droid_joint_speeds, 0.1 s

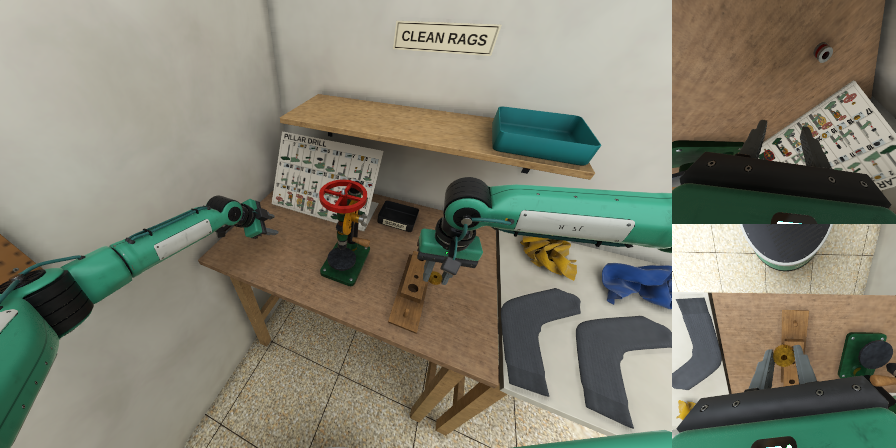R joints 96 59 -103 124 -92 82 -98, 471 -262 210, 0 0 -100, 30 95 0, 29. L joints 66 32 -79 68 77 -39 129, 808 154 94, 51 -44 -74, 86 23 45, 49. Torso joints 674. Head -5 42. Camera 139 -8 691, 74 -6 -67, -9 -100 0

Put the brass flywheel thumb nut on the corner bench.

[-0.33, 0.22, -0.25, 0.08, -0.45, -0.32, 0.61, 1.00, 0.04, -0.30, 0.10, -0.77, -0.06, -0.23, 1.58, 0.55, 0.006, 0.00, 0.00]
